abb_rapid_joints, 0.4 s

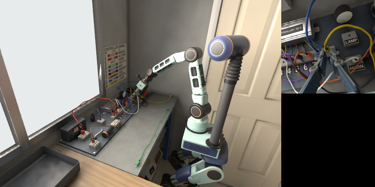R joints 27 13 11 114 23 22 -38, 584 -127 98, 57 1 -82, 1 -100 0, 12. Torso joints 230. Base. Camera 47 1017 678, 35 -85 -40, -92 -39 3
MoveAbsJ [27.5,12.9,10.5,113.9,23.3,21.5,-37.6], vmax, fine, tool0;
g_MoveTo 11.7;
Set_torso [230.3];
Set_base [0.0,0.0,0.0];

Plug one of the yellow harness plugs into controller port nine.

MoveAbsJ [28.2,14.0,11.4,114.8,24.6,19.1,-39.5], vmax, fine, tool0;
g_MoveTo 0.0;
Set_base [0.2,0.0,0.0];
